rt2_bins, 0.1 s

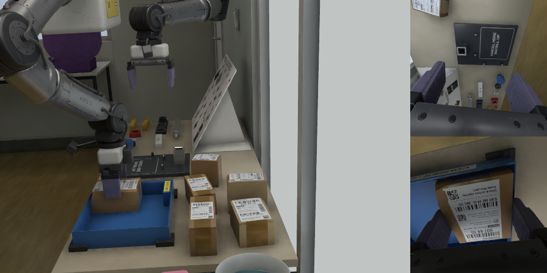R 109 -346 58, 0 0 -100, 0 100 0, 91. L 198 -140 268, 0 -3 -100, -99 15 0, 94. Base. Camera 319 -1421 496, 1 96 -29, 100 -3 -5

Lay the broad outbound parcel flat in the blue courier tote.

0 128 128 128 128 128 128 0 128 128 128 128 128 128 0 128 128 128
